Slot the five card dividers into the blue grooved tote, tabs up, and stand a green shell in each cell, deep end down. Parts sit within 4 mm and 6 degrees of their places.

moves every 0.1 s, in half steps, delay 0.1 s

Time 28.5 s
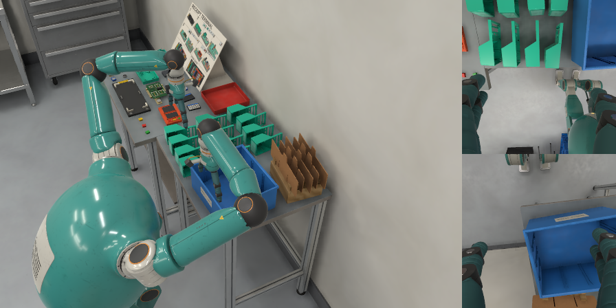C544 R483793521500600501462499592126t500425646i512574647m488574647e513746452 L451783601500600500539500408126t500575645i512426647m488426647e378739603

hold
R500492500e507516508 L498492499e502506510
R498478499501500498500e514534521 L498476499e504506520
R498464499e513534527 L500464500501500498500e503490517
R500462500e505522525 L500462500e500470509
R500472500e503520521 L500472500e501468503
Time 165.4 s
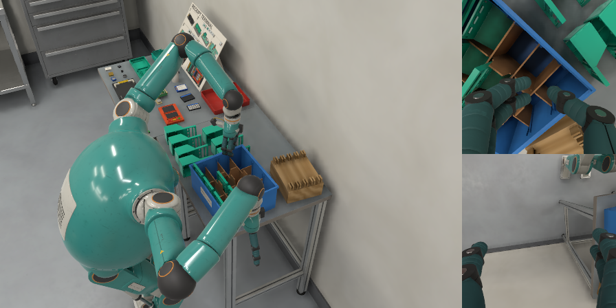C544 R513789459500600501466499594126t500425646i512574647m488574647e468748400 L502811582499600498534502594019t500519645i512482647m488483646e456732635

L497524626503452499500e437526558
L497548626504452502500e446530549
L498566624504454502500e456538543
L498570624504454500500e461538538
L498556624503454499500e460530531
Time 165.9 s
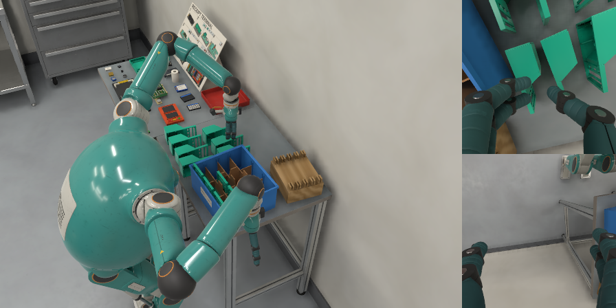C544 R513789459500600501466499594126t500425646i512574647m488574647e468748401 L501822616500600499490501599019t500519645i512482647m488483646e440739651

L498532620503454499500
L498514597502462501500
L499502569502474501500
L499500538502486501500
hold
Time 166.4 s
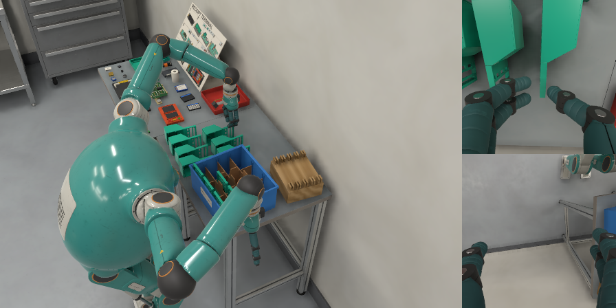C544 R513789459500600501466499594126t500425646i512574647m488574647e468748401 L501828642500600500457500590019t500519645i512482647m488483646e431746657

hold
L501500498
hold
L500500500
L500502500
L500518500
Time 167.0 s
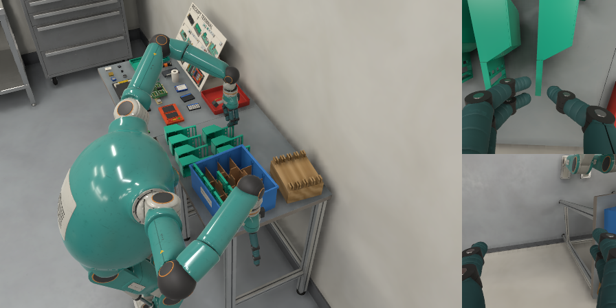C544 R513789459500600501466499594126t500425646i512574647m488574647e468748401 L501828643500600500457499590019t500519645i512482647m488483646e431746657

L500536500
L500552500
L500560500e518516500
L499554502e513512500
L499542502499500497500e512510499
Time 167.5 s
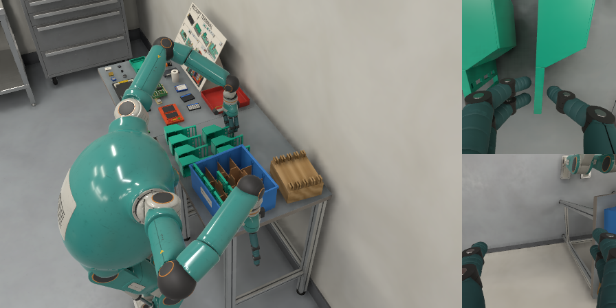C544 R513789459500600501466499594126t500425646i512574647m488574647e468748401 L501840643499600500457499590019t500519645i512482647m488483646e434749657

L498528504e504508502
L497516501
L499506502
hold
hold
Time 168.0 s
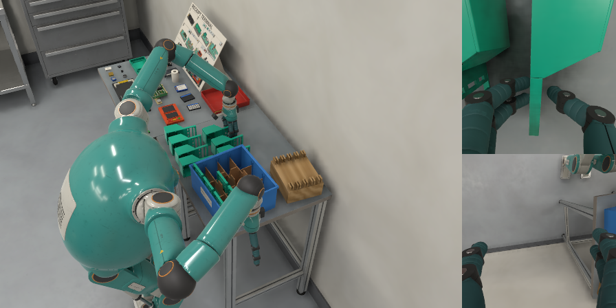C544 R513789459500600501466499594126t500425646i512574647m488574647e468748400 L500846643500600500457500590019t500519645i512482647m488483646e436751657

hold
Lt500495500i500505500m500505500
hold
Lt500495500i500505500
Lt500495500i500505500m500505500
Lt500495500i500505500m500505500
Lt500495500i500505500m500505500
